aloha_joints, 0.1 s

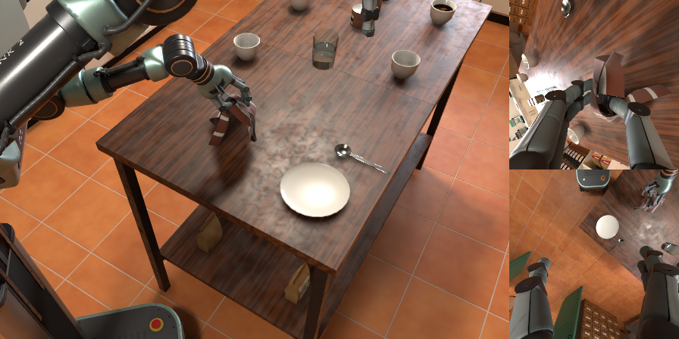R joints 111 -20 6 8 -115 -68, 623 -14 592, 0 0 -100, 0 100 0, 126, tips 0 -75 146, 12 74 147, -12 74 147. L joints -7 9 113 -2 -70 17, 511 306 142, 59 14 -80, -77 -18 -61, 1, tips 0 12 146, 12 -5 148, -12 -6 148. Torso joints 941. Camera 357 -608 951, 13 64 -76, 98 -21 -1
[-0.129, 0.156, 1.980, -0.031, -1.220, 0.301, 0.00, 0.000, 0.012, 0.146, 0.012, -0.005, 0.148, -0.012, -0.006, 0.148, 1.929, -0.357, 0.096, 0.134, -2.001, -1.179, 1.00, 0.000, -0.075, 0.146, 0.012, 0.074, 0.147, -0.012, 0.074, 0.147, 0.941]

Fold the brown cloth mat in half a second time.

[-0.113, 0.232, 1.988, 0.077, -1.245, 0.347, 0.00, 0.000, -0.008, 0.137, 0.012, 0.010, 0.141, -0.012, 0.011, 0.140, 1.916, -0.358, 0.120, 0.130, -2.013, -1.176, 1.00, 0.000, -0.075, 0.146, 0.012, 0.074, 0.147, -0.012, 0.074, 0.147, 0.941]
